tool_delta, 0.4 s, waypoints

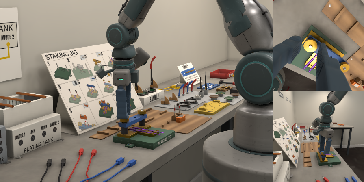R -39 363 1398, 2 100 9, 15 -9 98, 35. Base. Camera 454, 0 21 98, 100 1 0

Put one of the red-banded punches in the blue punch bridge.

R467558477503499517479 B500500500
